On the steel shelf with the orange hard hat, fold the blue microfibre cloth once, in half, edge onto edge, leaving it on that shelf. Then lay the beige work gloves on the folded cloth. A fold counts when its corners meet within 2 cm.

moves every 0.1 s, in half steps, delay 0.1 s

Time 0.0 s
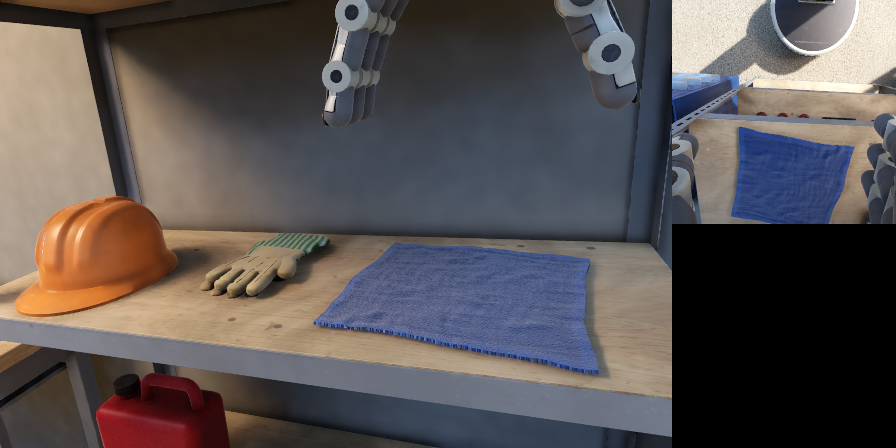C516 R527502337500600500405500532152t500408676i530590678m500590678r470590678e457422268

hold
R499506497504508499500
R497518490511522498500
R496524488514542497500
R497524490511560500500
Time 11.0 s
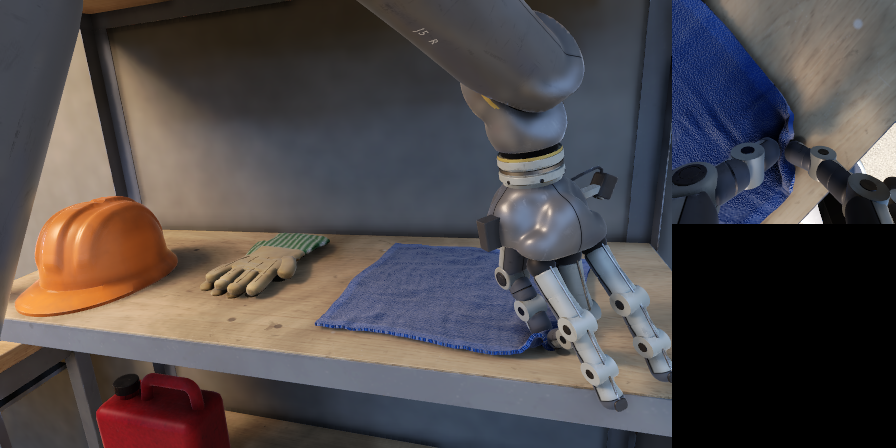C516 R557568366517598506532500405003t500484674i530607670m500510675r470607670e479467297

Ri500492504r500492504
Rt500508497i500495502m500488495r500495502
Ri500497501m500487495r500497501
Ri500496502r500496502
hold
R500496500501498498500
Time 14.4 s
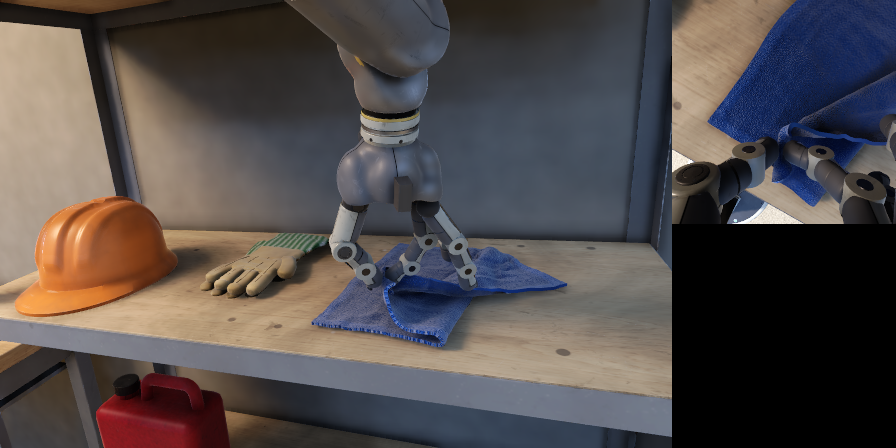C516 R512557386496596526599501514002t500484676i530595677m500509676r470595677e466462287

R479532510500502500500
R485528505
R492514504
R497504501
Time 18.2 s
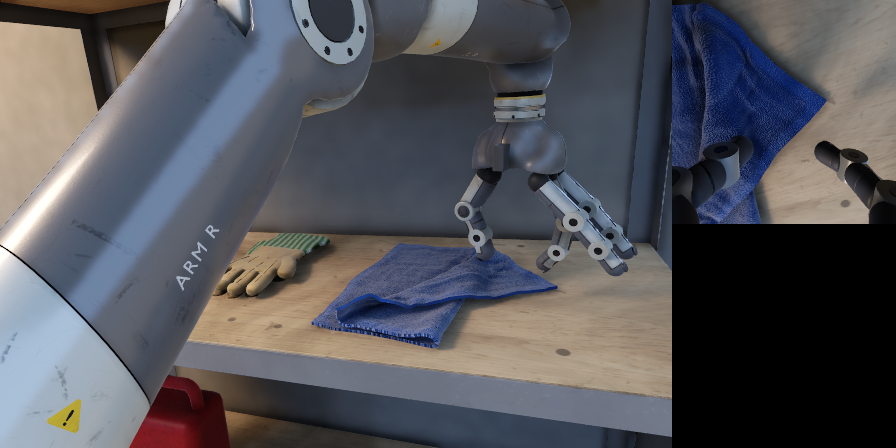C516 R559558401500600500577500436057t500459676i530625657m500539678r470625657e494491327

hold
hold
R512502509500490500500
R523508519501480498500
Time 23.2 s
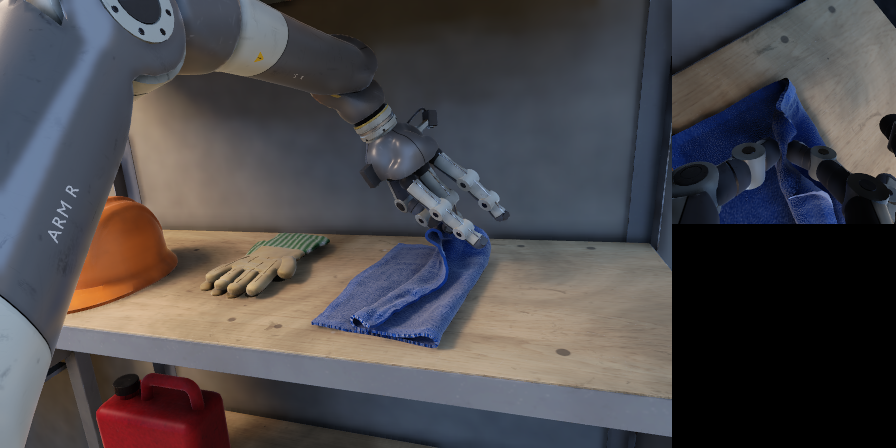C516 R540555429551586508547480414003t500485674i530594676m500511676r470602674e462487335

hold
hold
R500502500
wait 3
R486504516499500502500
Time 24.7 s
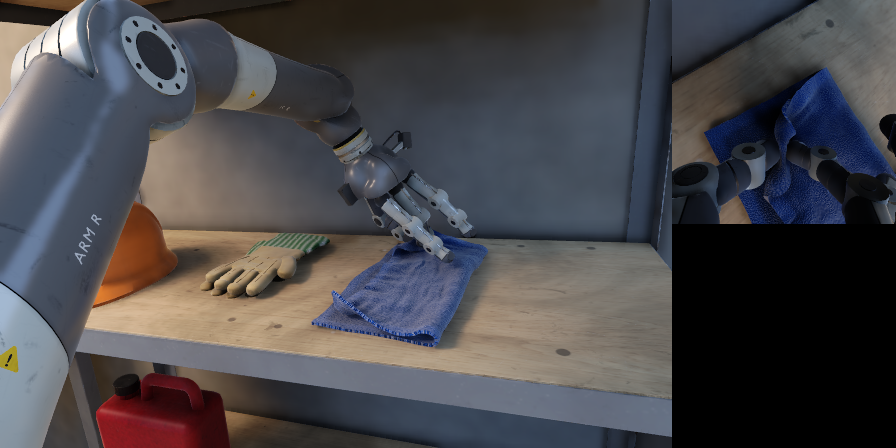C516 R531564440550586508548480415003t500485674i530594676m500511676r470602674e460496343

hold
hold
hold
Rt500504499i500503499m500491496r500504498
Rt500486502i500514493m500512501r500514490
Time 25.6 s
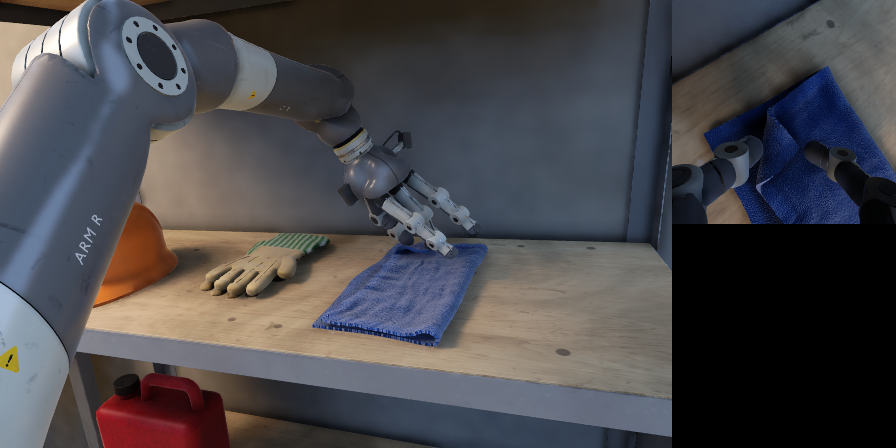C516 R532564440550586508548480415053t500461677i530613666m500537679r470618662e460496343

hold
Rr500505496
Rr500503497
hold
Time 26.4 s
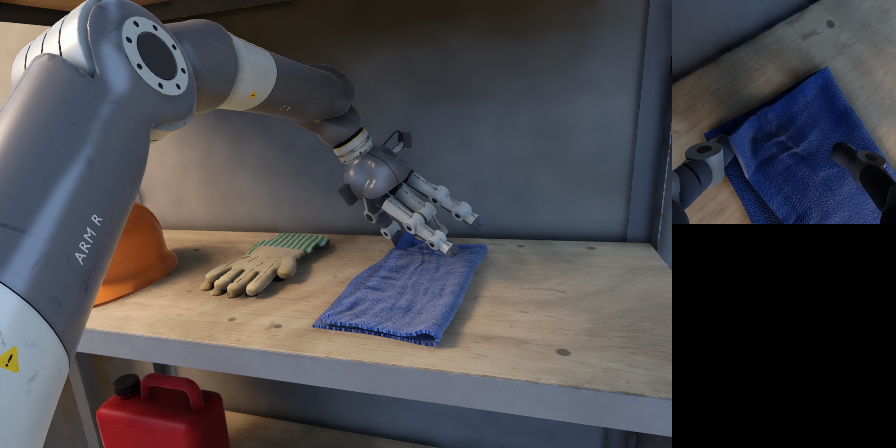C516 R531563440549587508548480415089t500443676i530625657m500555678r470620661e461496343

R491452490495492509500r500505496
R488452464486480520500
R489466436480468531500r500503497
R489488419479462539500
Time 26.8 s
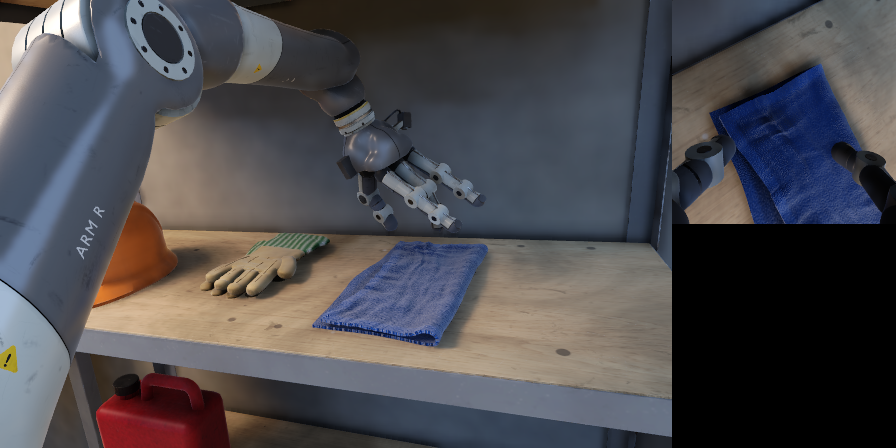C516 R529553433536593506563481424090t500443676i530625657m500555678r470624658e465490337

R490506416481462540500
R492510418486462539500
R489510430490468535500
R492506446492474527500
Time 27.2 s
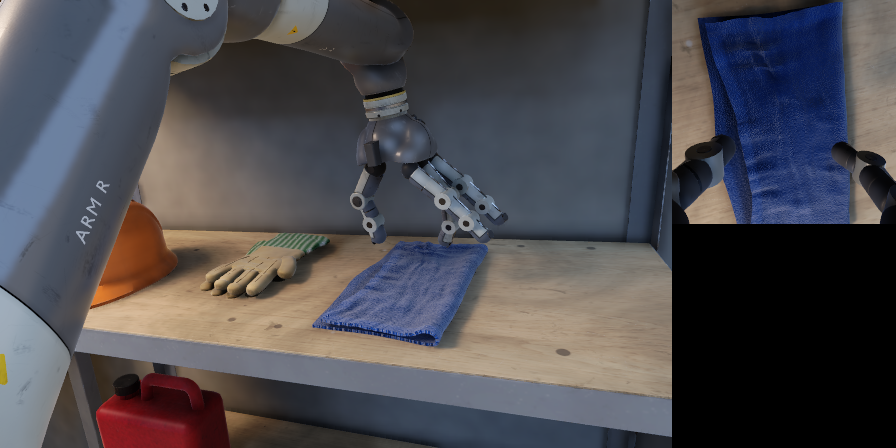C516 R526555415508600502584494447090t500443676i530625657m500555678r470624657e473482327

R495506466493484519500
R498504487497494509500
hold
hold
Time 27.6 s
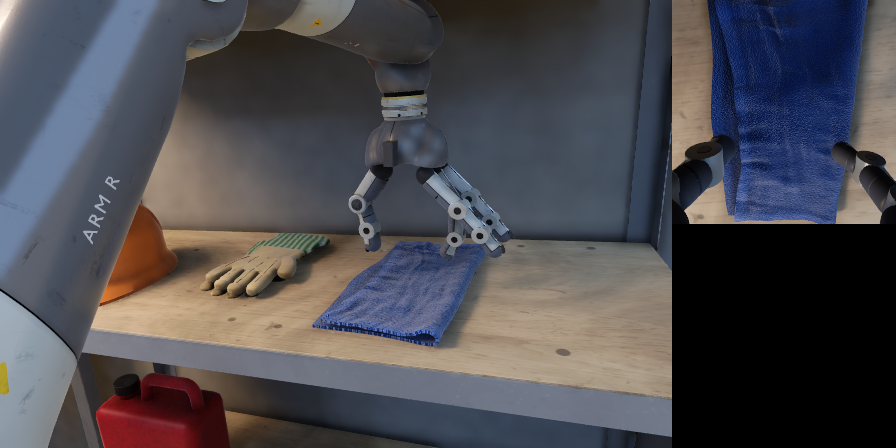C516 R525555411500600500588501453090t500443676i530625657m500555678r470624657e476482325

R496500522503514491500t500504500m500496500
R495502549509528482500t500512500m500488500
R490504573517538476500m500488500
R490504586523546472500t500512500m500488500
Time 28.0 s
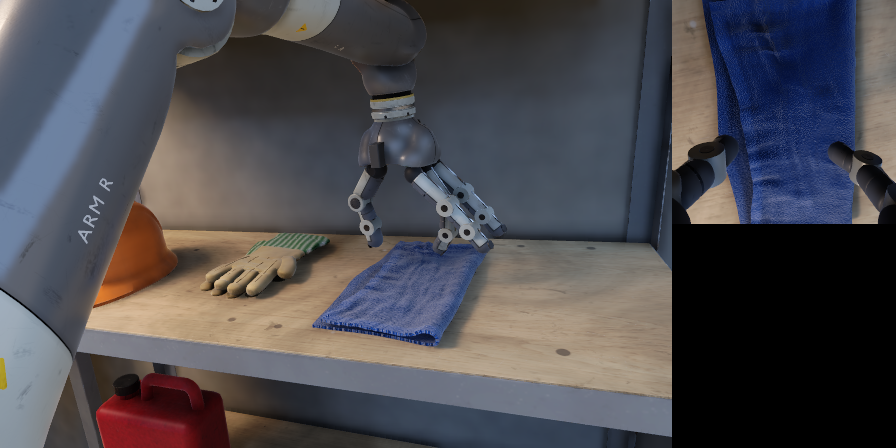C516 R524556421511599506578495438073t500450676i530625657m500547678r470624657e472483329

R489502590527550472500t500501500m500498500
R489504590529548474500t500505499i500497502m500492499r500497502
R490504573525538479500t500505500i500500499m500496500r500501500
R495502554521526484500t500505500i500501499
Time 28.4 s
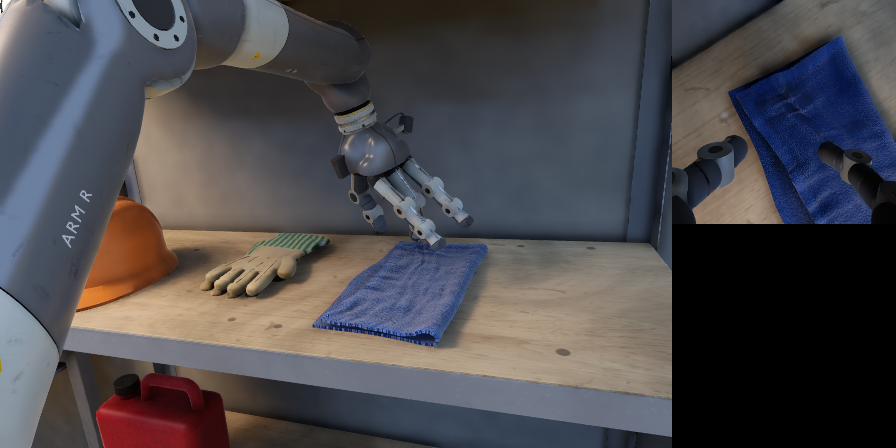C516 R523557439533593516551497414060t500456675i530622658m500539678r470623658e462489337

R499500527514514490500t500501500
Rt500505500i500499502m500491499r500497502
R500500500t500500501i500500501m500499500r500501500
Rt500505499i500497502m500494499r500498502
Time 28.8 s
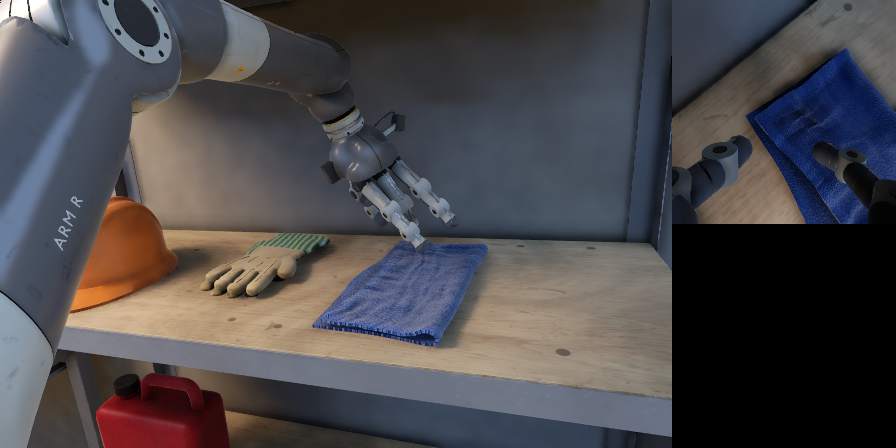C516 R523557443538591519545500411053t500459676i530625657m500535678r470623658e460490338

R496500501500498500500t500496500i500500499m500507501r500502499
R478498496497492501500t500488500i500502498m500515501
R457496495497486503500t500479500i500503497m500524500r500501499e494480481
R433494492497478503500t500473500i500503497m500527500
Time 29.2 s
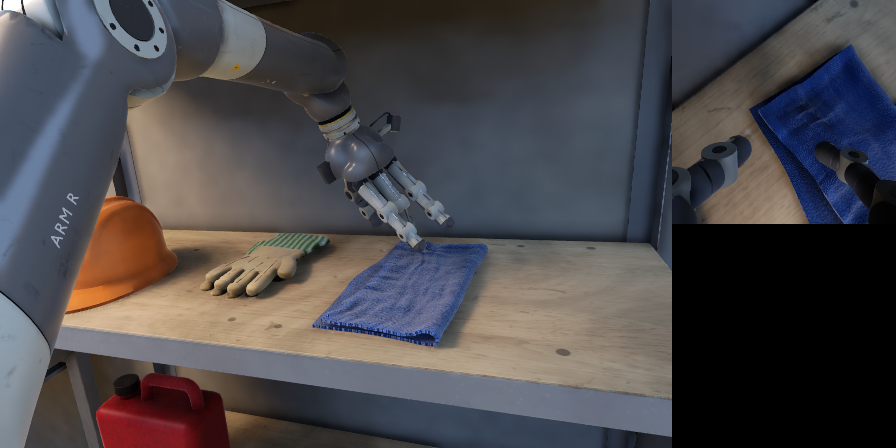C516 R519557442536591520549499413065t500455676i530621661m500543678r470625657e459489337

R417492489494472504500t500474500i500505496m500528500
R406494489494468504500t500470500i500503497m500528500r500503497
R404494488494468504500t500471500m500524500
R402494488496468505500t500480500i500505496m500518499
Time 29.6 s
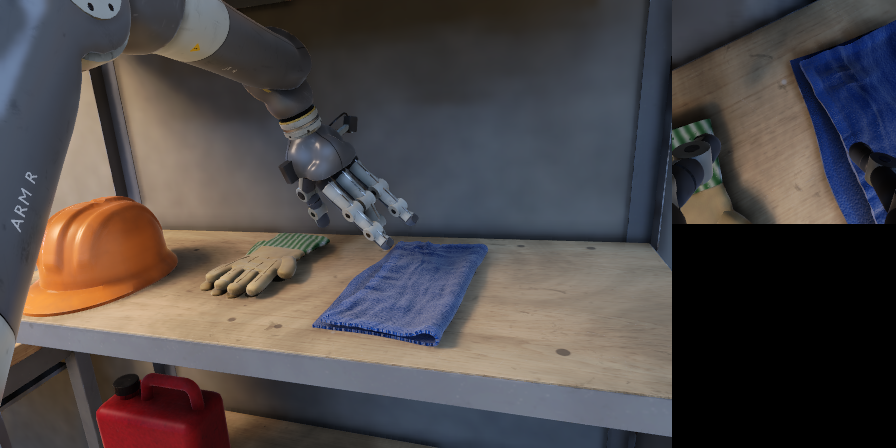C516 R498555440528593524569498428139t500419677i530620661m500581679r470622659e454480328

R400494487496468505500t500489499i500505496
R400496487497466503500t500496499
R404496488499466504500i500503497
R410496490499470504500
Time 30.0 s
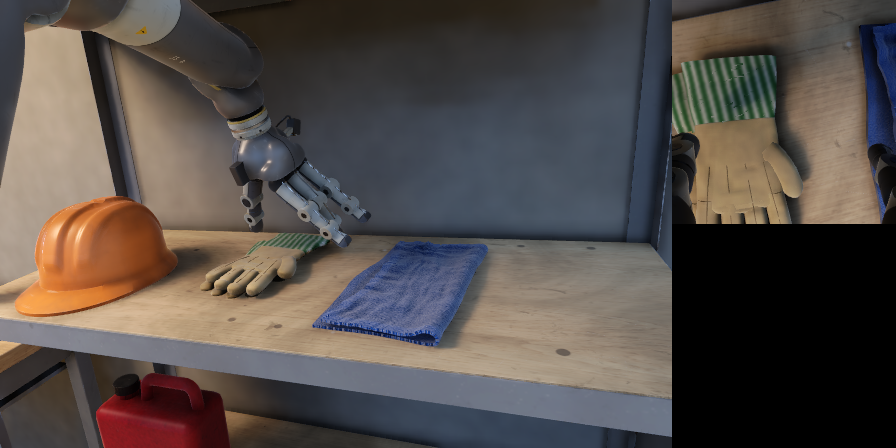C516 R475554438519594529586499448152t500408676i530624658m500591678r470623659e450475320

R418496491499472502500
R434498493499478502500
R453498494501484503500
R476500496
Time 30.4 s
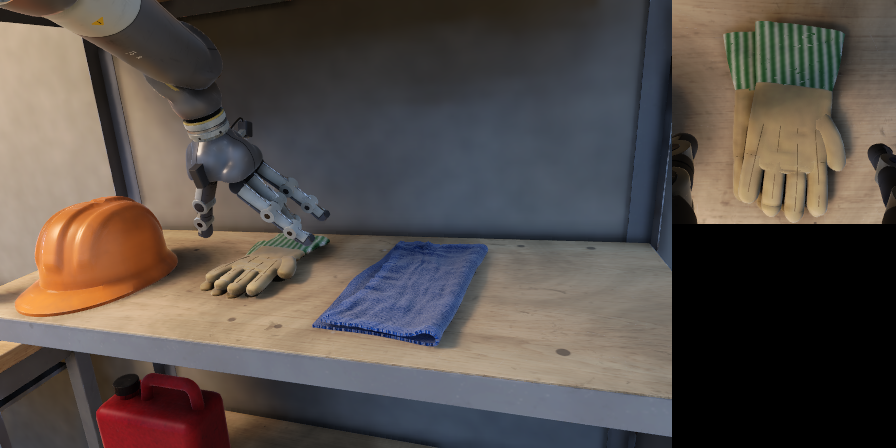C516 R461553436514594531593499463152t500407676i530624657m500591678r470623659e448473317

R492500497499498502500
hold
hold
R510510512
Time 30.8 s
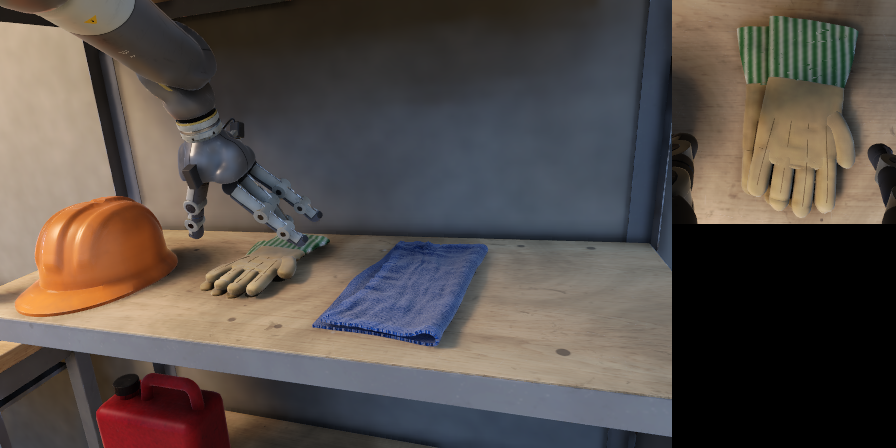C516 R459553436512594532594500465152t500407676i530624657m500591678r470623659e448472316

R518524526
R524538534
R523540532
R517542523
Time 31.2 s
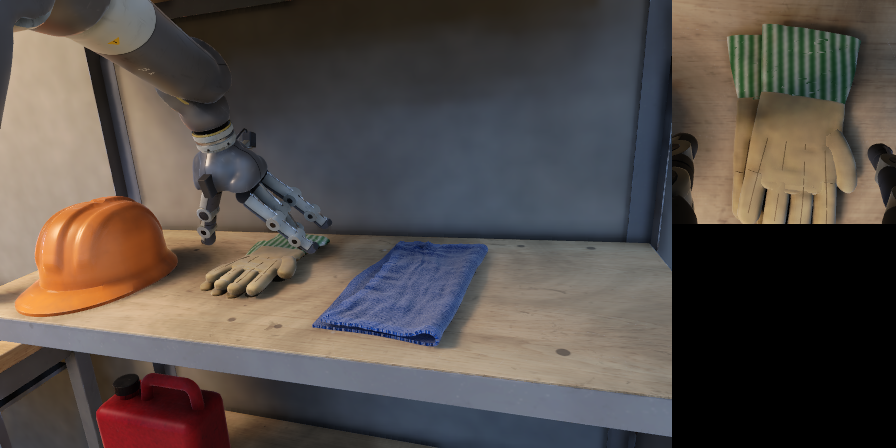C516 R463559441512594531593500465152t500407676i530624657m500591678r470623659e449476322

R512542515
R507536509
R505526504
R502514501
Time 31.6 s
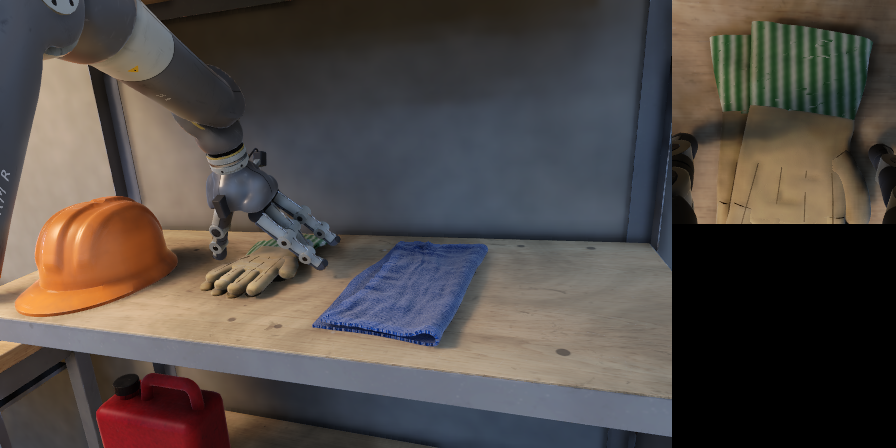C516 R466568445512594532594500465152t500407676i530624657m500592677r470623659e450480327

hold
Rm500496502
hold
Rt500504500m500491502r500502498
Rt500512500m500484502
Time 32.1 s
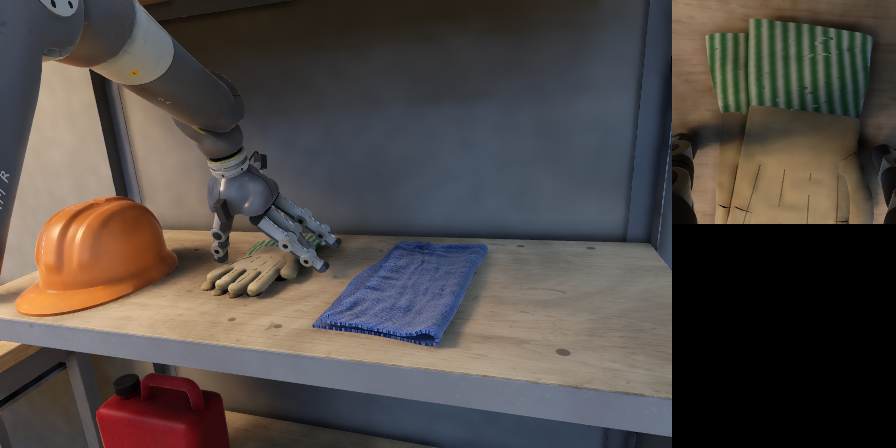C516 R466568445513594531594499465152t500407676i530624657m500594677r470623659e449480327

Rt500512500
Rt500510499m500485501
Rt500509500m500486501
Rt500508500m500486501
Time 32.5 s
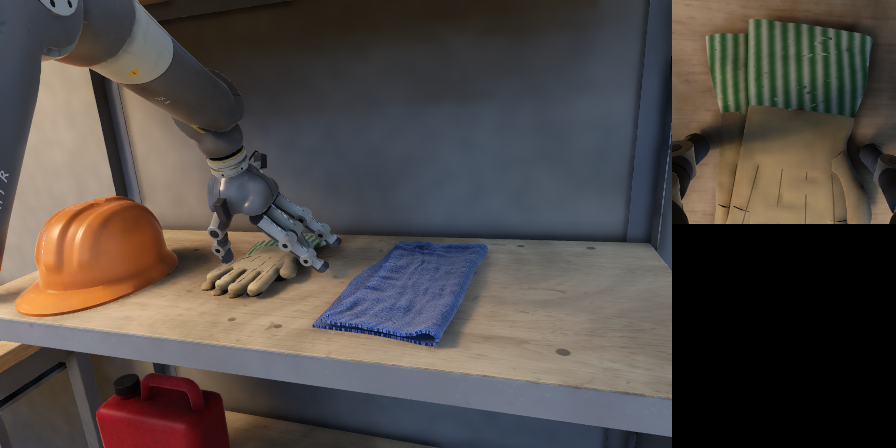C516 R466568445513594532593499465139t500419676i530624657m500581677r470622660e449480327

Rt500507500m500485501
Rt500507500m500485501
Rt500507500m500485501
Rt500508500m500485501
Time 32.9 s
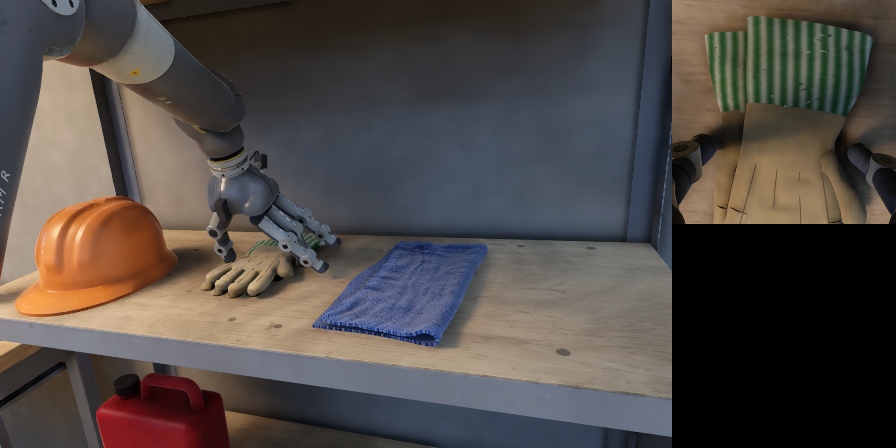C516 R466568445512594532594500465120t500426676i530624657m500569677r470622660e450480327

Rt500508500m500485501
Rt500508500m500486501
Rt500509500m500487501
Rt500509500m500487500
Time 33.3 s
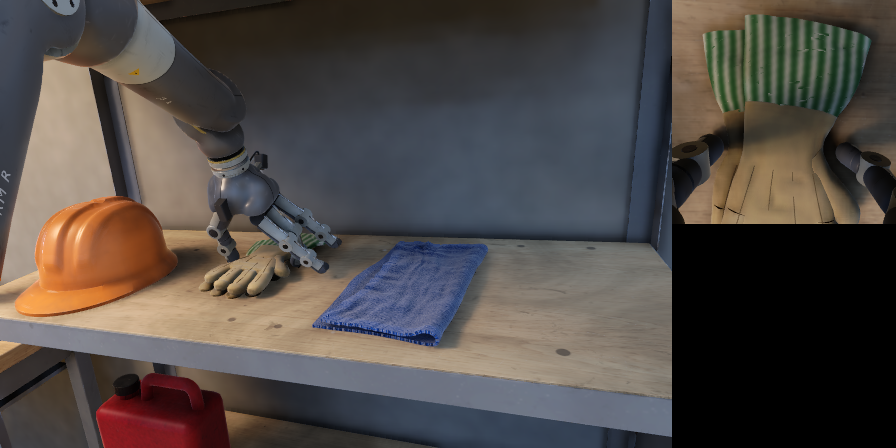C516 R466568445512594532594500465102t500433676i530624657m500558678r470622660e450480327

Rt500510500m500487500
Rt500510500m500488500
Rt500510500m500487500
Rt500510500m500500501
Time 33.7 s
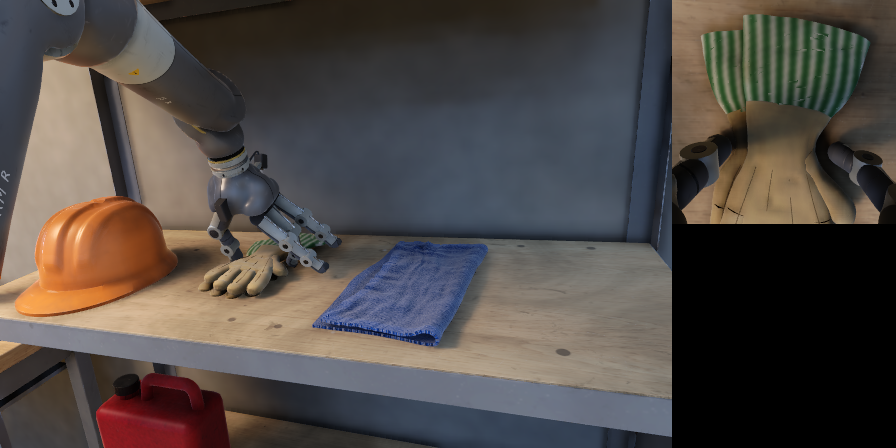C516 R466568445512594532594500465086t500441676i530624657m500551678r470622660e450480327

Rt500509500
Rt500509500
Rt500512500m500501500
Rt500512500
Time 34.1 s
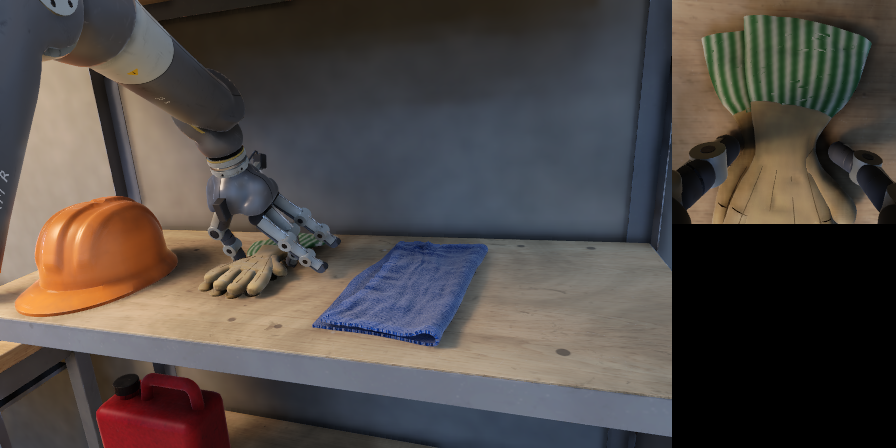C516 R465568445512594532594500465082t500448676i530624657m500553678r470622660e450480327

Rt500512500
Rt500512500m500499500
Rt500512500m500499500
Rt500512499m500499500
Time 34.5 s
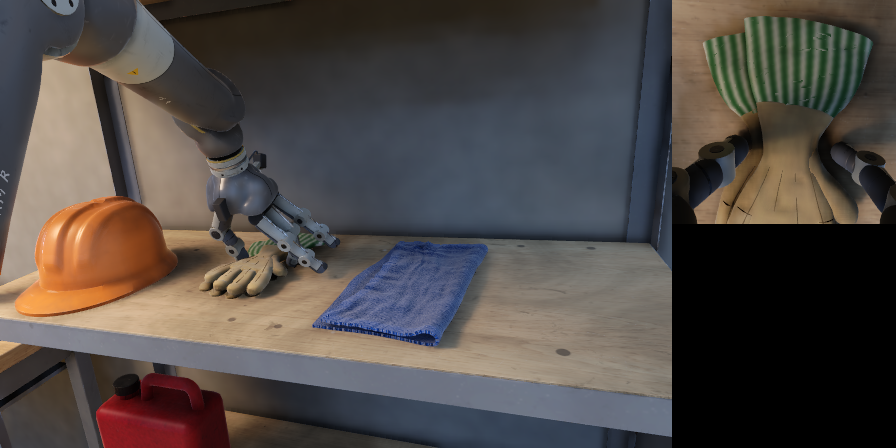C516 R465568445512594532594500465076t500456676i530624657m500555678r470622660e450480327

Rt500513499m500499500
Rt500513499m500499500
Rt500513499
Rt500513499m500499500
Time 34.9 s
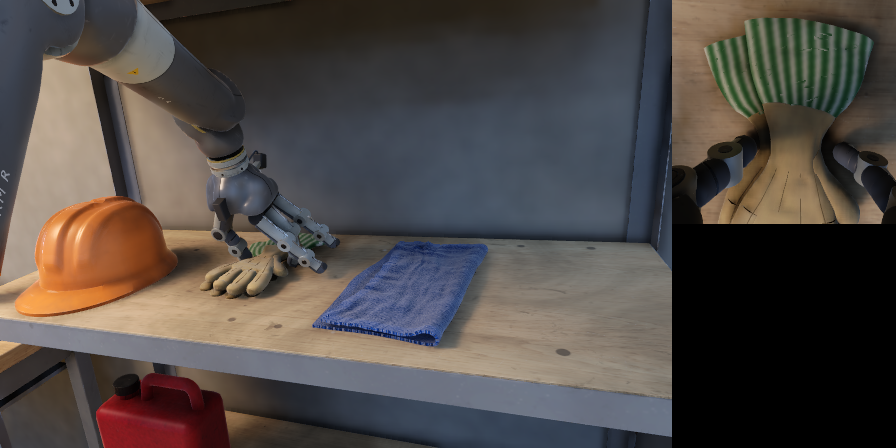C516 R465568445511594532594501465071t500464676i530624657m500557678r470622660e450480327

Rt500506498i500499501m500488500r500502498
Rt500517495i500494505m500468497r500499501
Rt500527489i500493506m500450490r500496504
Rt500531488i500492506m500450487r500493506
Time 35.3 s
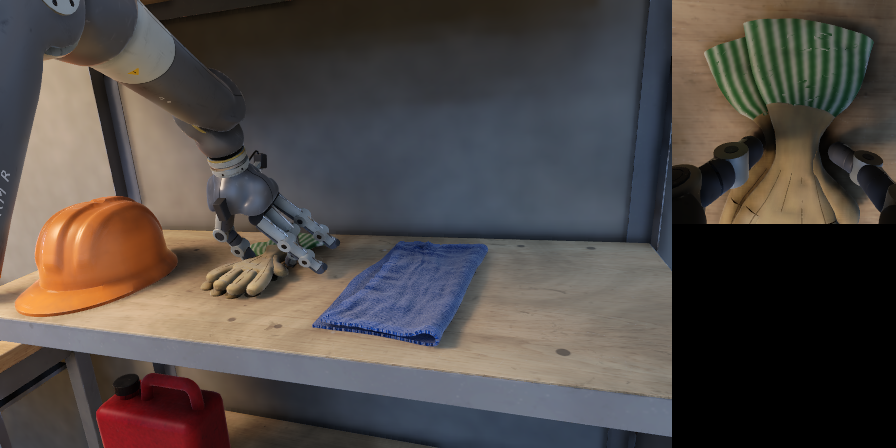C516 R465568445512594532594501465054t500471675i530622659m500547677r470620661e450480327

Rt500530488i500492506m500456486r500491507
Rt500526491i500492506m500468488r500492506
Rt500516497i500492505m500484496r500493505
Rt500510500i500492505m500491499r500493505
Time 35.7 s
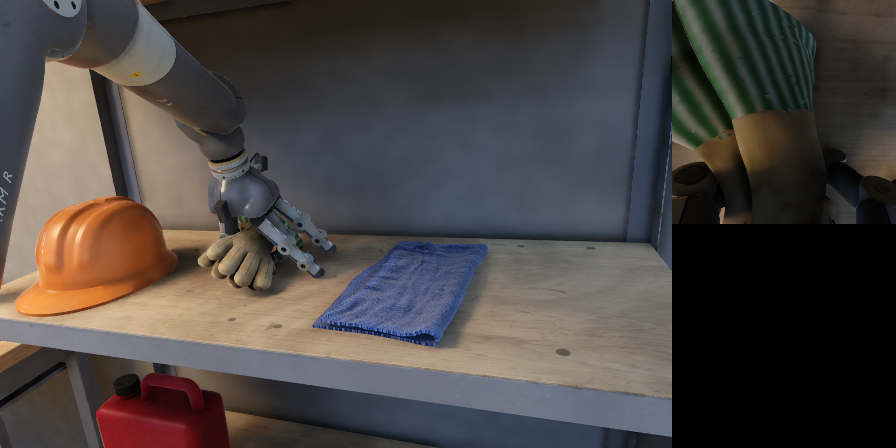C516 R466569445512594532594500465000t500494669i530611667m500517672r470611668e450480327

Rt500508500i500492505m500492499
Rt500512497i500492505m500484495r500496502
Rt500514495i500492505m500481493r500497502
Rt500517493i500492504m500476490r500498501
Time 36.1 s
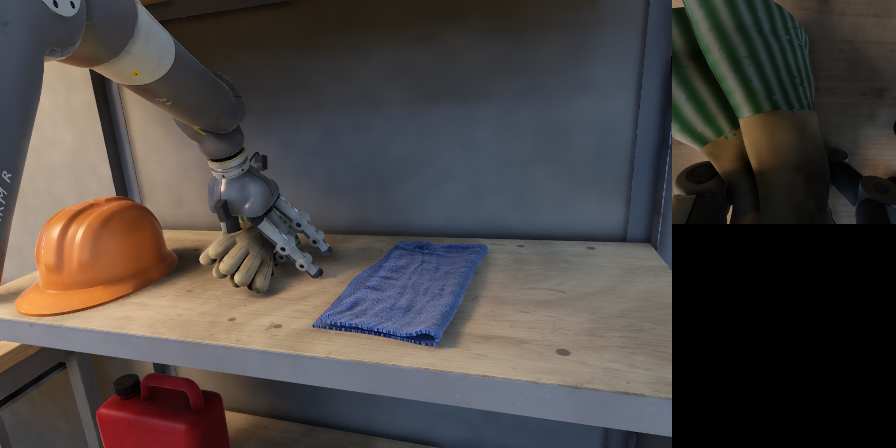C516 R466569445512594531594500465001t500495672i530603672m500520675r470609670e450480327

Rt500520490m500470486r500496502
Rt500522488m500466483r500497502
Rt500523487i500497501m500464482r500496503
Rr500494503
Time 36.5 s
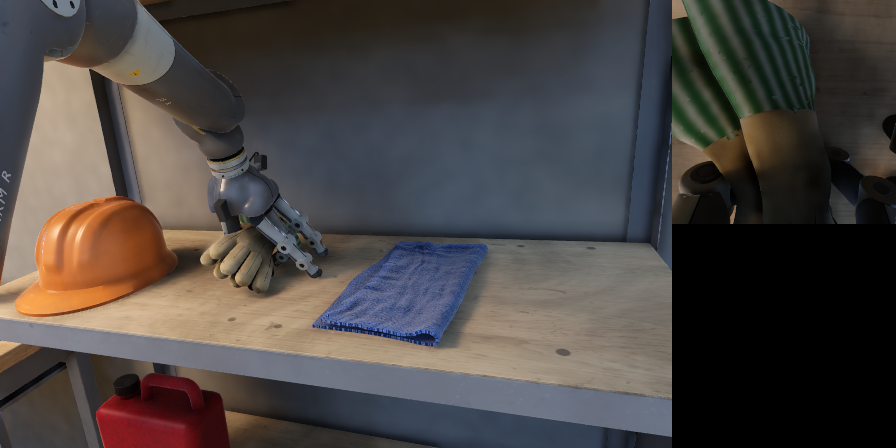C516 R465569445512594531594500465000t500497672i530596676m500521675r470608670e450480327

Rr500498501
Rt500521488m500465483r500499500
Rm500466484r500495503
Rt500520489
Rm500467485r500494504
Rt500519489m500468485r500495503
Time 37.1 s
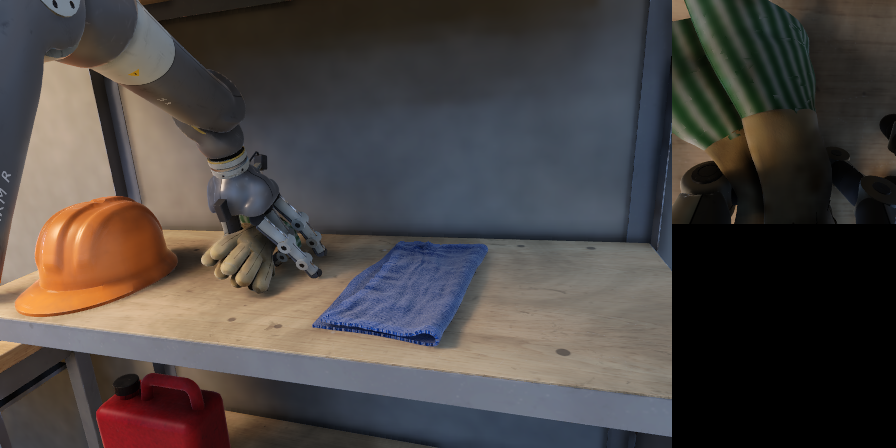C516 R466569444512594531594499465000t500498673i530595676m500521676r470607671e450480327

Rt500519490m500469486r500496502
Rt500518490r500497502
Rm500470487r500496502
Rt500517491m500471488r500495503
Rm500472488r500497502
Rt500516491r500495502
R500500500t500516492m500473489r500496502
R500488500t500515492m500474489r500497502
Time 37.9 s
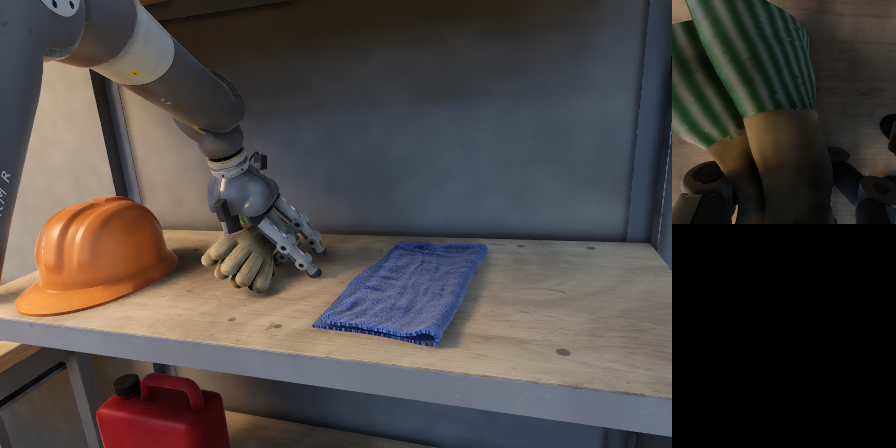C516 R466568444513594531594499465001t500498673i530595676m500522676r470605671e450480327

R500474500r500493503
R504454499504500501500t500513494m500477492r500495503
R510440497504500499500t500508497i500498501m500486496
R514436490506500500500r500496502
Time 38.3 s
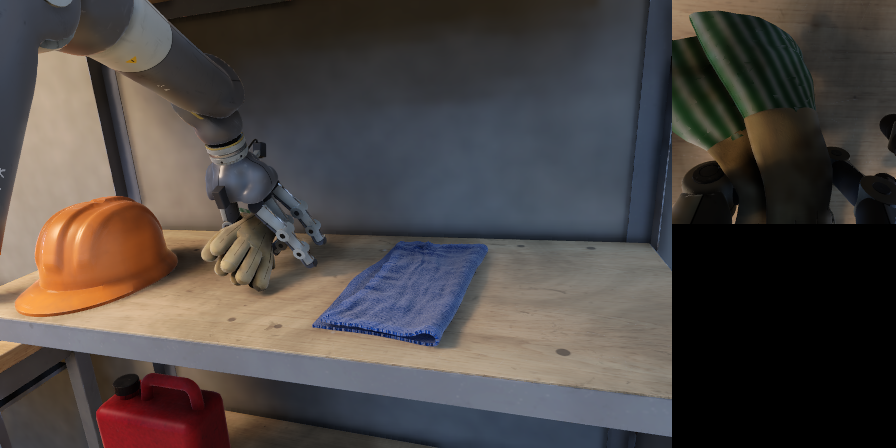C516 R466560444512594533594500465001t500498674i530594676m500522677r470600675e450478324

R517440489509500499500t500509496i500499500m500483494r500498501
R522448487511500500500m500482494r500499500
R522462487511500500500i500501500r500499500
R514480492507500498500m500483494
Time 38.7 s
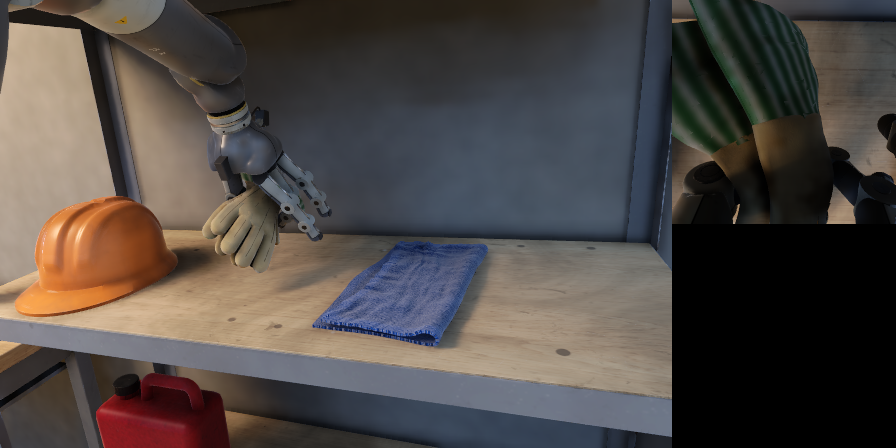C516 R470549442512591539594502465002t500498674i530593677m500522677r470597676e451474318

Rt500508496i500501500m500485495r500498501
R499500502500500500500t500507497m500486496r500498501
Rm500487496
Rt500506497m500488496
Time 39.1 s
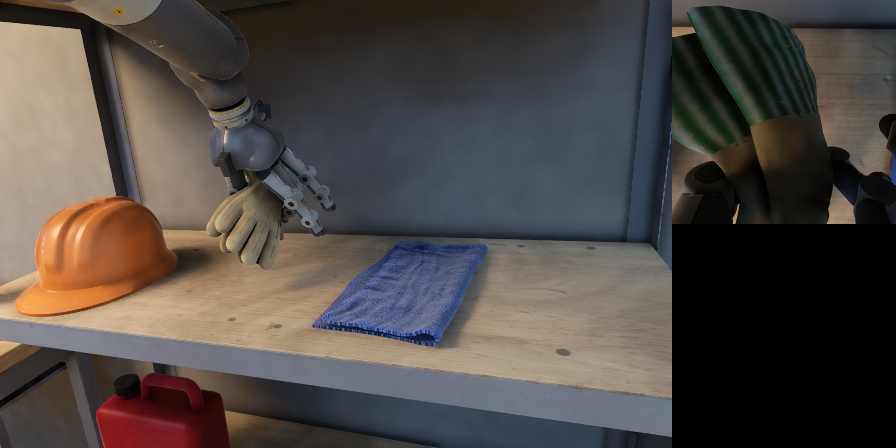C516 R471548442513590541594503465002t500498674i530594677m500523677r470595676e452472316

Rt500506497m500489496
Rt500505498m500490497
Rm500491497
R501498498
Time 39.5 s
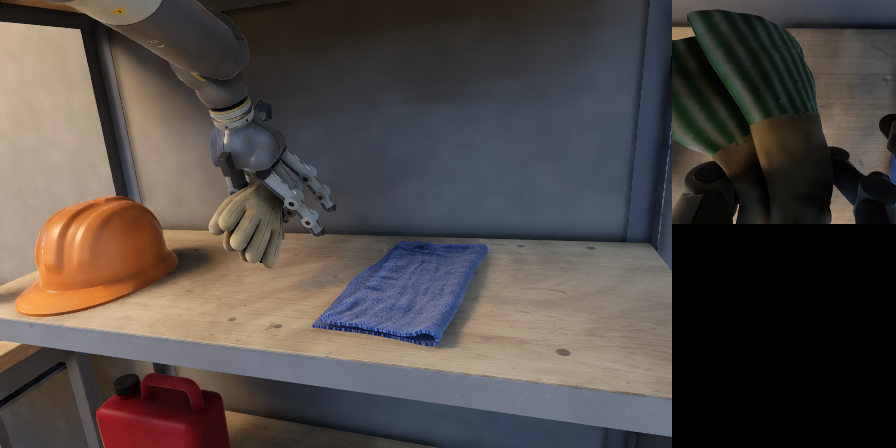C516 R471548442513590541594503465002t500497674i530594677m500523677r470595676e452472316

Rt500504499m500492498
Rm500493498
hold
Rt500503499i500502499m500494498r500501499
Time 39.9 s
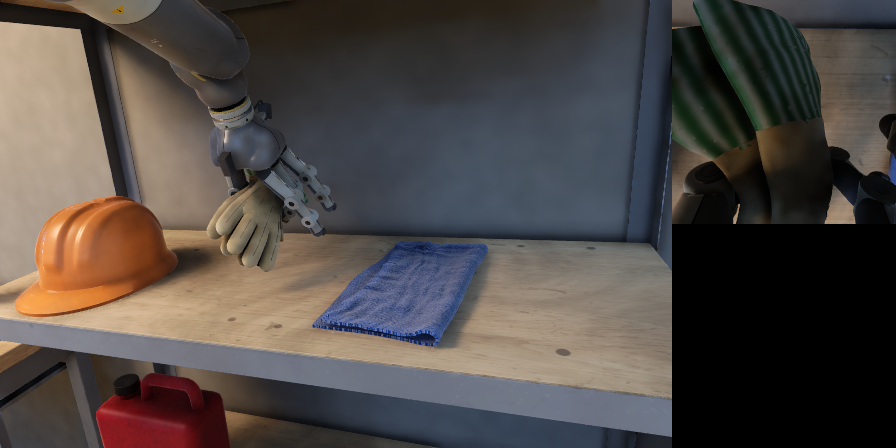C516 R471548442513590541594503465003t500497675i530594677m500523678r470595676e452472316

Rt500502499i500505498m500495499r500504498
Rt500501499i500509496m500497499r500508496
Ri500511494m500497499r500511494
Ri500512493m500498499r500512493
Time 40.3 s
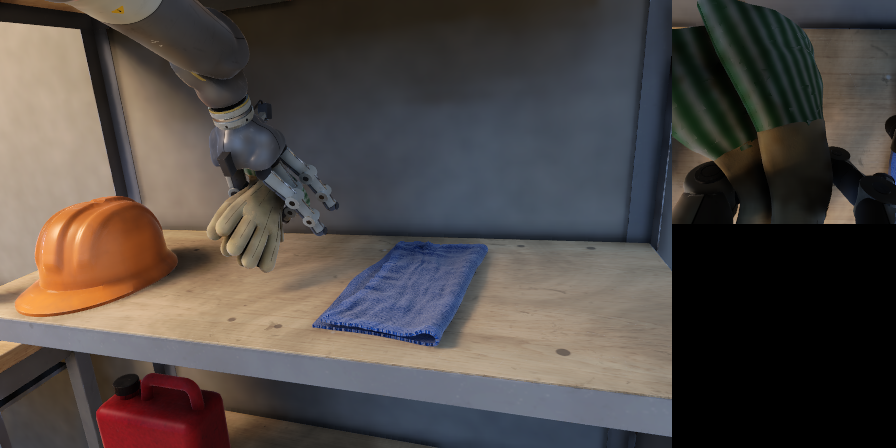C516 R471548442513590541594503465005t500496675i530602673m500524678r470601673e452472316

Rt500501500i500511493r500511493
Rt500502500m500496499r500508495
Rt500503499i500501499m500493498r500502499
Ri500495503m500492498r500496503
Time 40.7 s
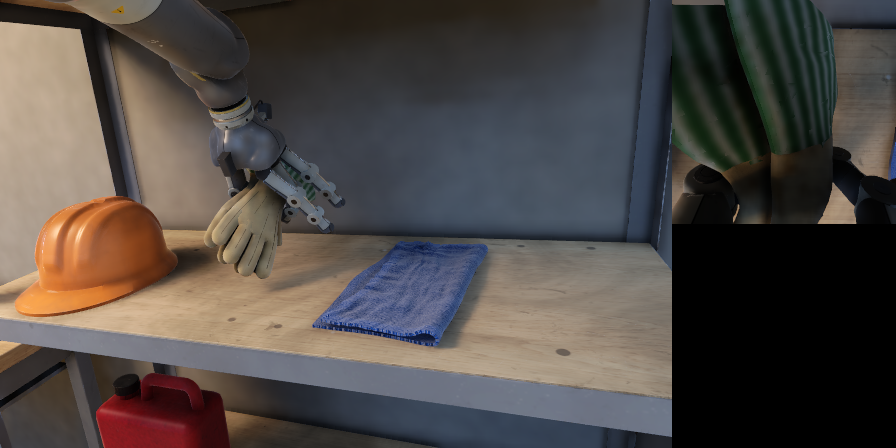C516 R471548442513590541594503465004t500497675i530612667m500524678r470612667e452472316

Ri500493504m500494498r500493504
Rt500501499i500496502m500496499r500496503
Rt500501500i500501499m500497499r500501499
Ri500505497m500498499r500505497
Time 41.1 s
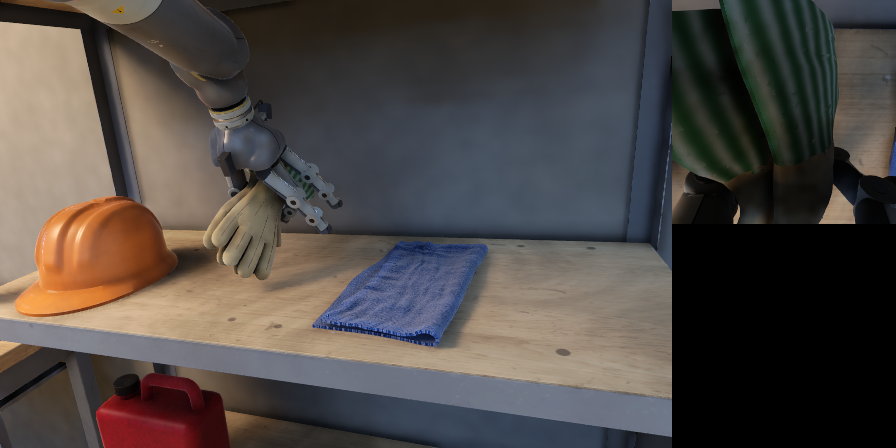C516 R471548442513590541594503465004t500497675i530606670m500523678r470607670e452472316

Rt500501500i500507496r500506496
Rt500501500i500508495m500499500r500507495
Ri500507496r500507495
Ri500505496
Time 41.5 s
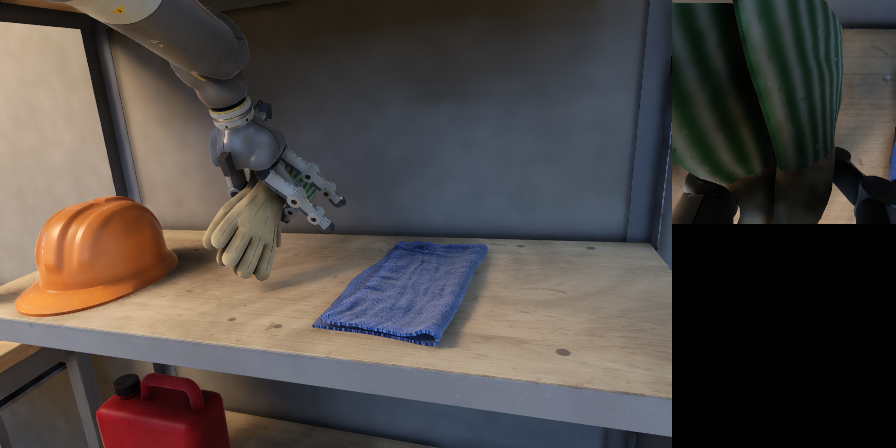C516 R471548442513590541594503465006t500496676i530615665m500525679r470614665e452472316

Rt500500499i500503498r500504497
Ri500503497r500503498
Ri500506495
Rr500502498
